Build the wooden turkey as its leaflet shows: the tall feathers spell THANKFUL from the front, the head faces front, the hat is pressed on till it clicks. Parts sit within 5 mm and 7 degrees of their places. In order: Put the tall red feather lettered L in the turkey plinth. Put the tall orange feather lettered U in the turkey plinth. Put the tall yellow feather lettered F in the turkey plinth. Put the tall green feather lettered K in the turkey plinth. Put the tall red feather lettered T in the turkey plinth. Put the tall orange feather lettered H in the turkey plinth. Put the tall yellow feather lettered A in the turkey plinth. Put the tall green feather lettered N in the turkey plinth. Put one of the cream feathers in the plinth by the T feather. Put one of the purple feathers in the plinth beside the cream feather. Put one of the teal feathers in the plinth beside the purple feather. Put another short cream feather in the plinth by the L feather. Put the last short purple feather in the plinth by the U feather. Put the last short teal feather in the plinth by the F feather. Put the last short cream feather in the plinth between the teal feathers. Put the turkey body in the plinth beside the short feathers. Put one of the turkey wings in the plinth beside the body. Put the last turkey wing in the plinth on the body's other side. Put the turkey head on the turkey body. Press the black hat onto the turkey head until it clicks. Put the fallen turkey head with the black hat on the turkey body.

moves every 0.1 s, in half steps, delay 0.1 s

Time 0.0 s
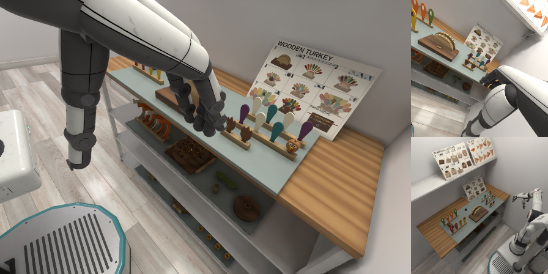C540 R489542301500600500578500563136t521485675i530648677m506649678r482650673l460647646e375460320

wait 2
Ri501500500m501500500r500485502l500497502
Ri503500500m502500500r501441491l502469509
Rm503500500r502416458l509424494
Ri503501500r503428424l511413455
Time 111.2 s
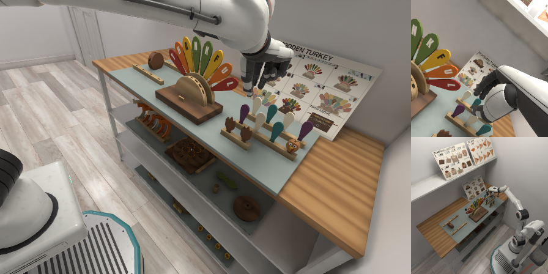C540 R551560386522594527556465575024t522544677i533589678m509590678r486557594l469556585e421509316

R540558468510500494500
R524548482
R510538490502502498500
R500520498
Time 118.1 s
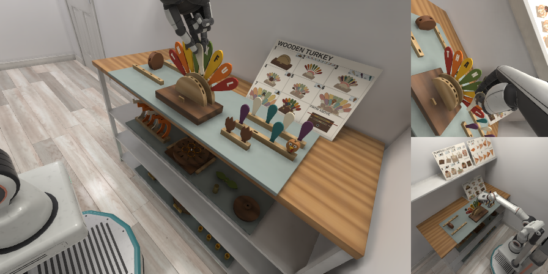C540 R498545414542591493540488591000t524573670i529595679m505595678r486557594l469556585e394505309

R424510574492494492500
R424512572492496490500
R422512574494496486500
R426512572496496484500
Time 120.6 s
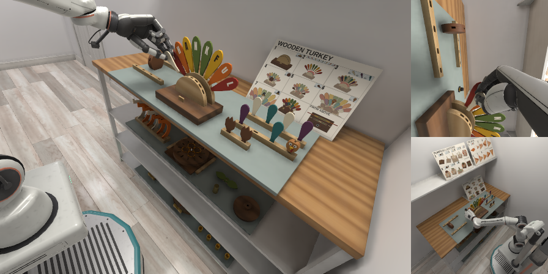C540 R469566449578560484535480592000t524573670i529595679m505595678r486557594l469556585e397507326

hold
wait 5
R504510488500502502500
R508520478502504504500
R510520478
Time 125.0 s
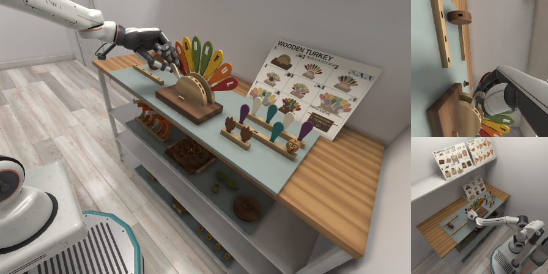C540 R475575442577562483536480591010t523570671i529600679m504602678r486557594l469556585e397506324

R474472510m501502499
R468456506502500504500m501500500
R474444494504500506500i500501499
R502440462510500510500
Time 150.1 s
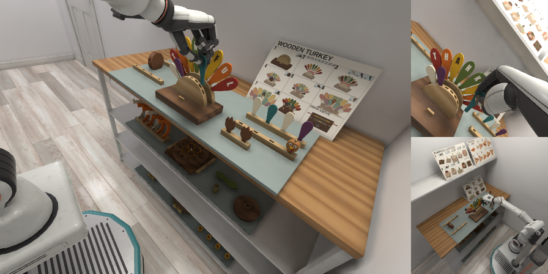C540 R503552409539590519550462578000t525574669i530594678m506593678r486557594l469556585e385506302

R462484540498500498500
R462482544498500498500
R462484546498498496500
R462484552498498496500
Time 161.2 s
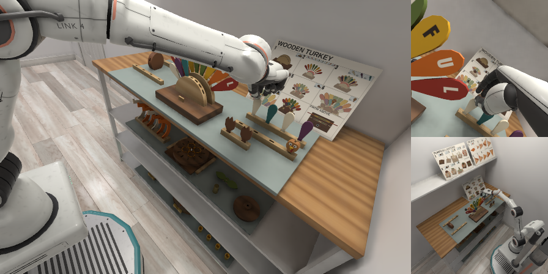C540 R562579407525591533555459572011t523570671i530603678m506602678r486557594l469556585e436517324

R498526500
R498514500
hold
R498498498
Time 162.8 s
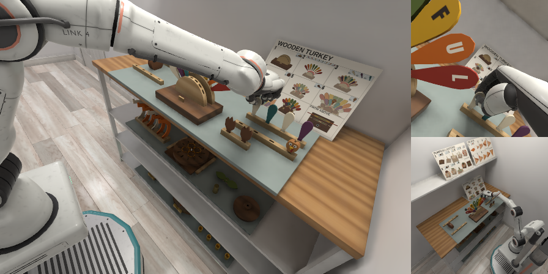C540 R562585408525591533555458572000t525573669i530595679m506592678r486557594l469556585e437517325

hold
hold
R500482498t499501499i499496498m499499499
R498464498t499501498i499495498
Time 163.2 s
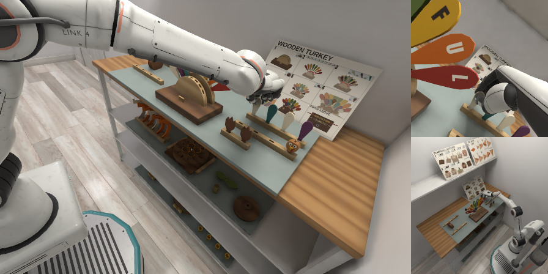C540 R562585408525591533555458572000t525575670i531595679m506594679r486557594l469556585e437517325

R494450496t499501498i498493498m498498498
R488448490502500502500i499489498
R476442476506500506500t500504497i499490497m499497498
R460438462508500510500t501507497i500489497m501497499
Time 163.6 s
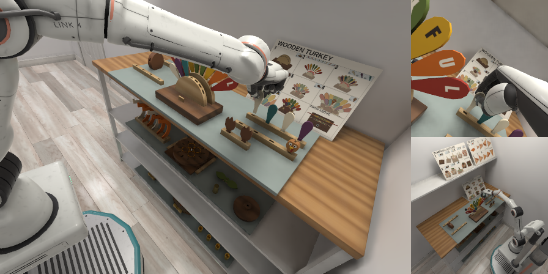C540 R561574406524591534556458572000t523571670i529593678m504594677r486557594l469556585e433515323

R444436452510500512500
R436440444512500516500
R432446442516500520500
R430452444518498522500
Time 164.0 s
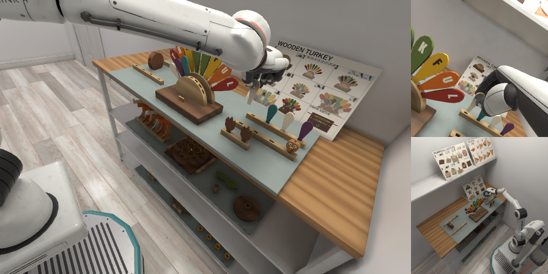C540 R550562397518590541559457568000t523571670i529592678m505594677r486557594l469556585e424511318

R432460450522498526500
R438468458524498530500
R446480468524498530500
R452488476522498530500
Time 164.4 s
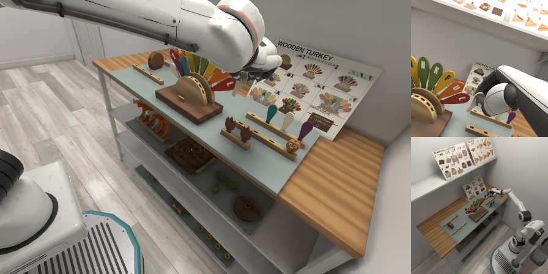C540 R534553387501582557567457560000t523571670i529592678m505594677r486557594l469556585e412507312

R460496486522496530500
R472508498524496530500
R488528516526498530500
R500544534524498528500
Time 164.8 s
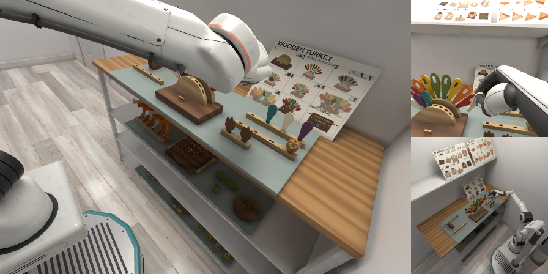C540 R526551385487571569574461555000t523571670i529592678m505594677r486557594l469556585e411507311

R502554546520498524500
R498558548516500518500
R490546538508502510500
R484530526
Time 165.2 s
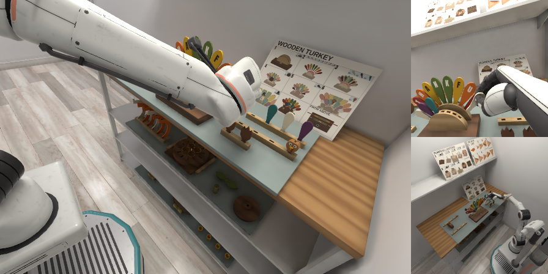C540 R525562394475556579580466550000t523571670i529592678m505594677r486557594l469556585e420509313

R486512512502500500500
hold
hold
hold
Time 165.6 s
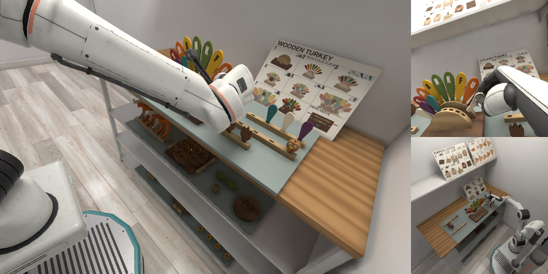C540 R523566398474554580581467549000t523571670i529592678m505594677r486557594l469556585e421509314

hold
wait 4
R494502502498504504500
R490508504498506508500
R486510506498506510500
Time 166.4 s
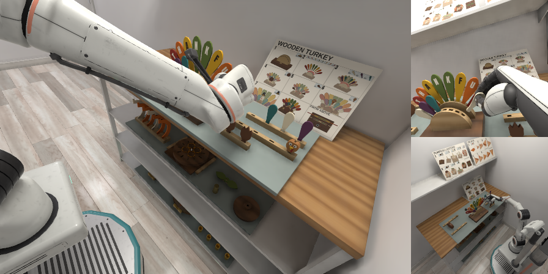C540 R523566398474554580582468548000t523571670i529592678m505594677r486557594l469556585e420509314

R486512506498504510500
R486510508
R486512510
R486510510500502500500
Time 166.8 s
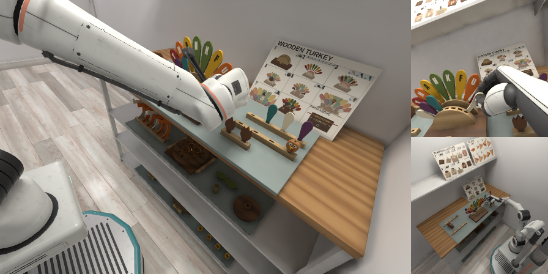C540 R520569400473553580585474546000t523571670i529592678m505594677r486557594l469556585e418508314

R490508508
R494504504
R496502502
Rt501505499i501499500m501500501
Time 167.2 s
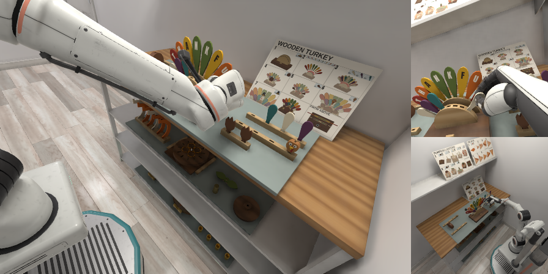C540 R519571402474553580585474545000t523572670i529592678m505594677r486557594l469556585e416508314

Rt502508498
Rt502510497m501499501
R496504504t503512496i500494499m501497500
R490510510i500490498m500494499
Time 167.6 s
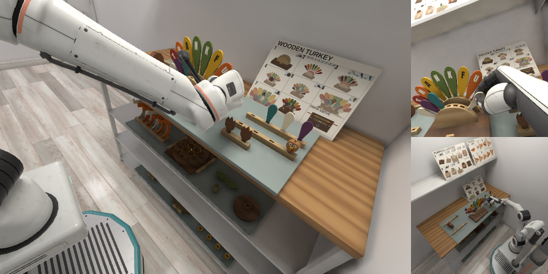C540 R518571402474553580585474545000t524574670i531596679m506596679r486557594l469556585e416508314

R488512514t502509496i499489497m500492497
R490510512
R494506506
Rt500500497i499493498m499498498
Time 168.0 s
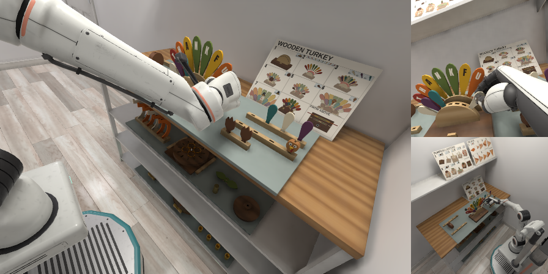C540 R517573405474553580585474545000t525575670i530595679m506594679r486557594l469556585e416508315

Rt499498497i499491498
Rt499497497i499489497
Rt500501497m499497498
Rt498491503i499505500m499505499
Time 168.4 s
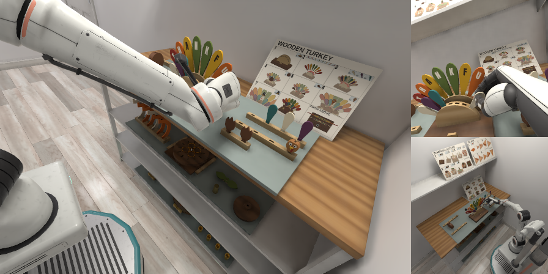C540 R517574405474553580585474545001t524570668i530591678m505593677r486557594l469556585e416508315

Rt497486507i499505500m500505499
Rm501506500
Rt499495503i500506500m501506501
Rt501506499i501507501
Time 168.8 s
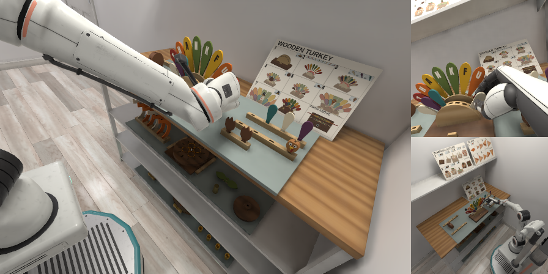C540 R516574405474553580585474545017t521558674i529596678m505598676r486557594l469556585e416508315

Rt502509498m500504502
Ri501502500m500504502
Rt501504499m500505503
Rm500505502
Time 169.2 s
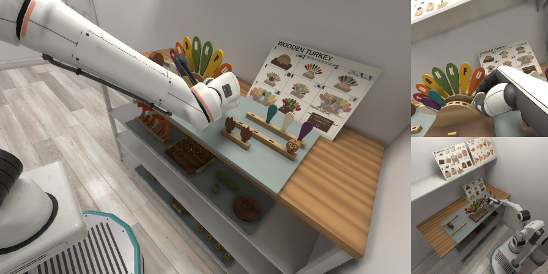C540 R516574405474553580585474545015t522565673i530602679m505601678r486557594l469556585e416508315

Rm500505501
hold
Rm500504498
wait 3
Rm499505502
Rm499503502
R504494496m499501502
R510484484m499500502
R518472470m500500501
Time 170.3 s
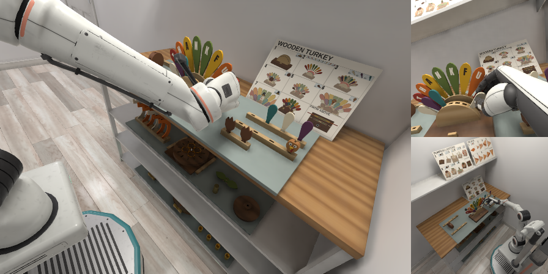C540 R517573404474553580585474545014t523566672i530602678m505602678r486557594l469556585e416508314

R526462458
R538458452498498496500t500502499m501500499
R554460450492498492500
R570464452488498486500t500503499
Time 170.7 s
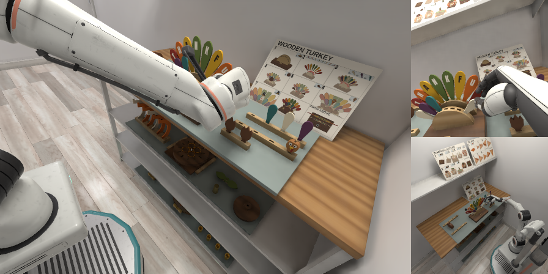C540 R523566396474554580585473546014t523567672i530602678m505602678r486557594l469556585e417508313

R582472458484498480500
R590484466482498478500
R592494474480498474500
R594498480478500472500
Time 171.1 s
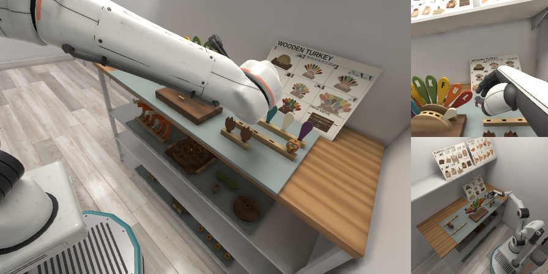C540 R540561387480566572580469551011t523569671i530602678m505602678r486557594l469556585e428512312

R592500484478500470500
R590502484478500470500
R592502484478500470500
R590502486478498470500
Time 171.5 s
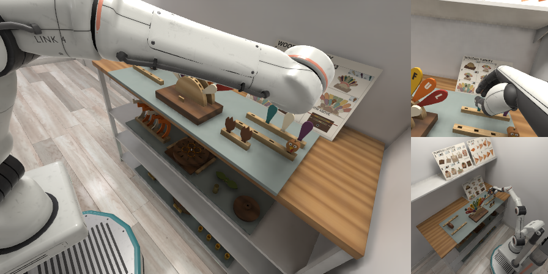C540 R564563381496582557571462559011t523569671i530602678m505602678r486557594l469556585e446522314

R588504486480498470500
R586504488480500470500
R580506488482500472500
R574512490482500474500
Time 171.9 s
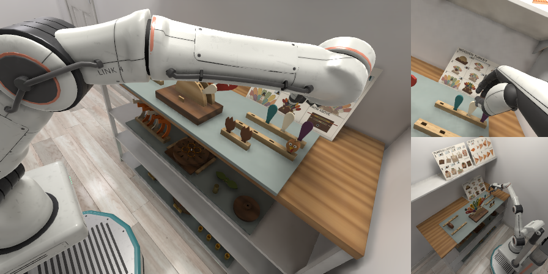C540 R584565377512589543562459567011t523569671i530602678m505602678r486557594l469556585e459533315

R566522490484500478500
R550526496488500482500
R530530498494500488500
R512524500
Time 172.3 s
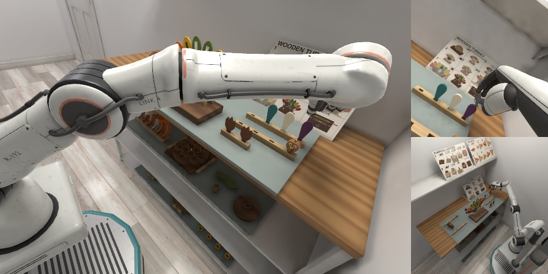C540 R597569374522591534556460572011t523569671i530602678m505602678r486557594l469556585e466542316

R502512500
hold
R496498502500500498500
hold
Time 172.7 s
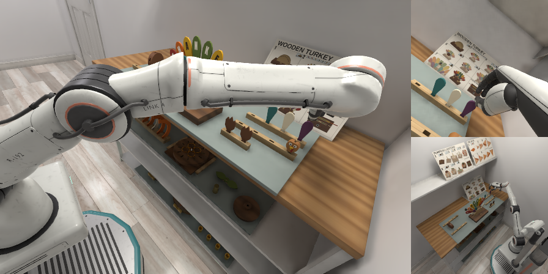C540 R599573374524591533555459572011t523569671i530602678m505602678r486557594l469556585e467543316

hold
R498496500
hold
hold
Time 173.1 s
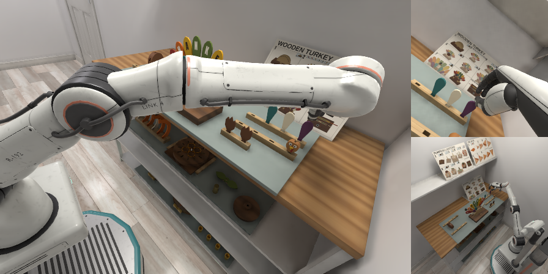C540 R599573374525591533555458572011t523569671i530602678m505602678r486557594l469556585e467543316

hold
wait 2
R496508500
R494522500
R496534500500502500500
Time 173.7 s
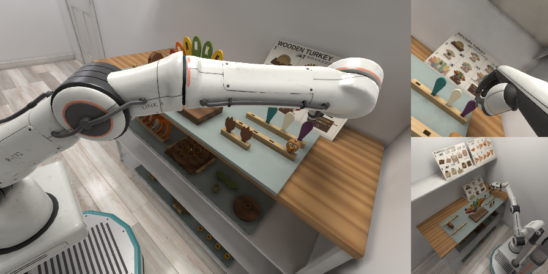C540 R599574374525591533555458572011t523569671i530602678m505602678r486557594l469556585e466542316

R496542498
R496540498
R498530500
R498516500
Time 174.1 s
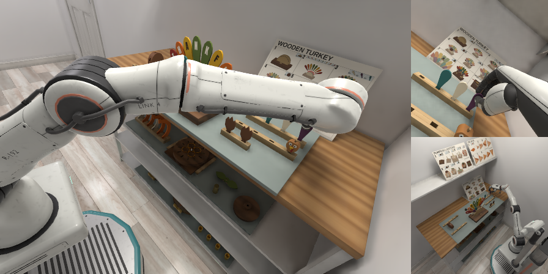C540 R599584374525591533556458572011t523569671i530602678m505602678r486557594l469556585e465540316

hold
hold
hold
Rt502505498i500495501m500494501
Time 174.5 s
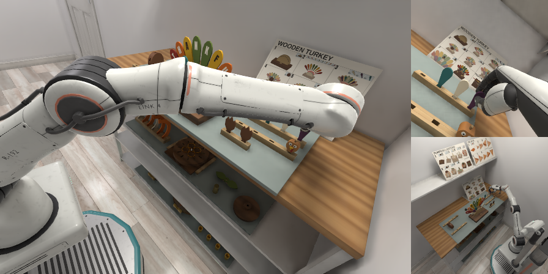C540 R599585374525591533556458572011t523569671i530602678m505602678r486557594l469556585e465540316

hold
Ri500494500m500493500
Ri500493499m500496499
Rt500503498i500491498
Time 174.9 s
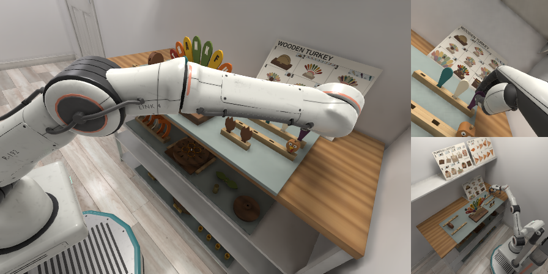C540 R599585374525591533556458572002t525573670i530597679m505596679r486557594l469556585e465540316

Rt500505497i500491498m501497499
Rt500507497i500491498m501496499
Rt501509496i500491498m501495498
Rt501511495m500494498
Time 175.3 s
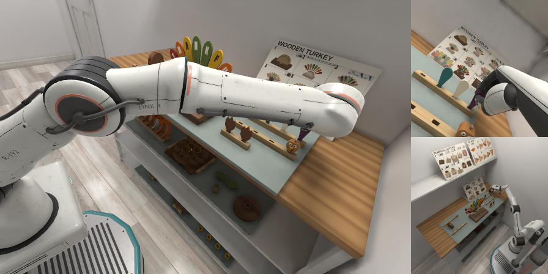C540 R599585374525591533556458572000t524573670i530594678m506594678r486557594l469556585e465540316

Rt501513494m500494498
hold
hold
R498480500
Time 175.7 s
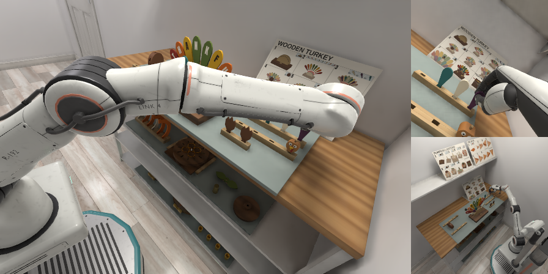C540 R599585374525591533556458572000t525574670i531594679m506594678r486557594l469556585e465540316

R496462500
R492450498
R484448498
R464440496504500504500
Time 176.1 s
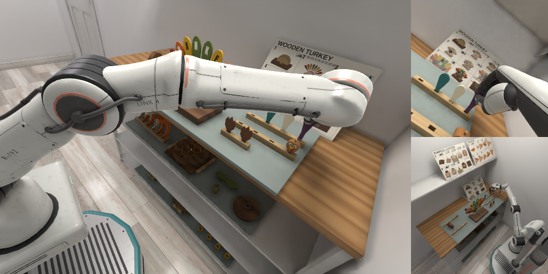C540 R597576374525591533556458572000t525574670i531594679m506594678r486557594l469556585e464539316

R440436496508500508500
R420438494508500510500
R410444498510498512500
R406448502510498514500
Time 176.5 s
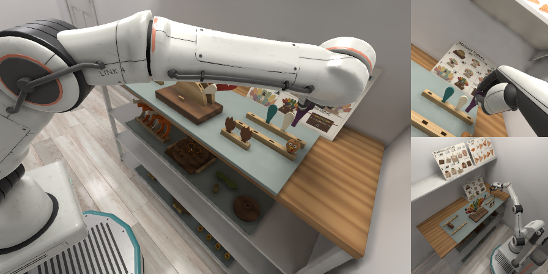C540 R584565373521590538558457569000t525574670i531594679m506594678r486557594l469556585e455529314

R404452508512500516500
R404456514512498516500
R402460520512498516500
R404462524512498518500
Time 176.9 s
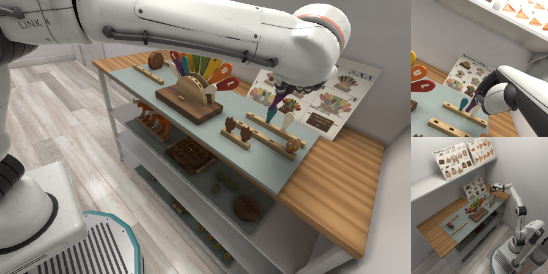C540 R564554376512588547562457565000t525574670i531594679m506594678r486557594l469556585e438517313

R406464528514498518500
R406466532514498518500
R406470536514498520500
R410476544514498520500
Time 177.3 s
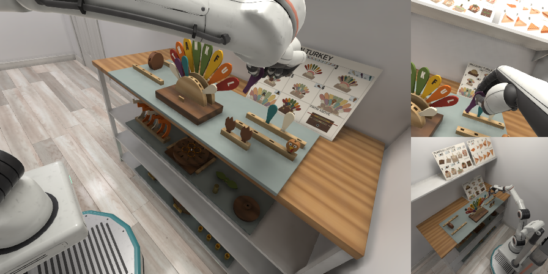C540 R543547383502583556568458560000t525574670i531594679m506594678r486557594l469556585e422510312

R414484554516498520500
R424504560514498518500
R432526564512498514500
R444544556508498510500
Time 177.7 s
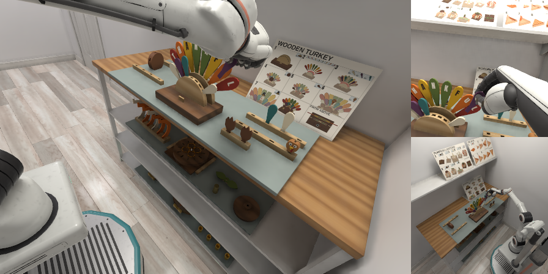C540 R524546397491575566573460556000t525574670i531594679m506594678r486557594l469556585e408506312

R456550542504498506500
R470546528
R480534516
R488518508
